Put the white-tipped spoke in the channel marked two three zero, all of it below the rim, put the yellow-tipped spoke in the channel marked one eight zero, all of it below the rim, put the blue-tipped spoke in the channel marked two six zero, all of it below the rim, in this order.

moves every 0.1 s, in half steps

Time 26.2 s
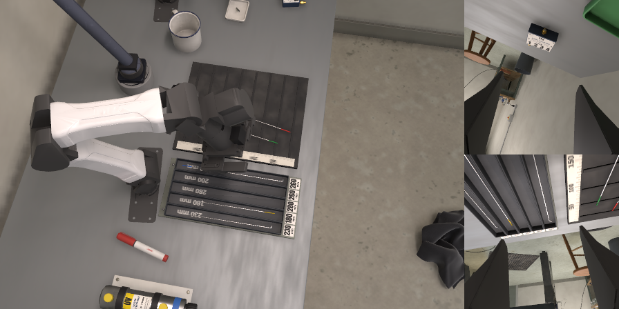C570 R494727333546589495522494597075 L509731473570571497489515598075

hold
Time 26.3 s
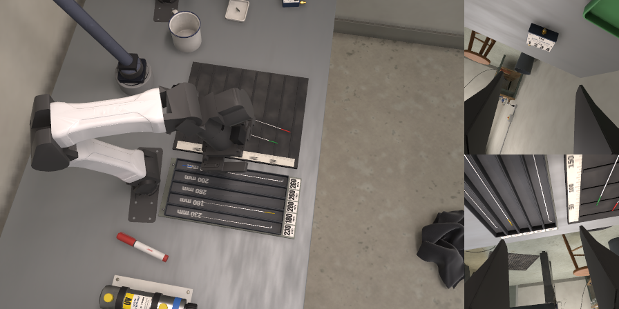C570 R494727333546589495522494597075 L509731473570571497489515598075

done
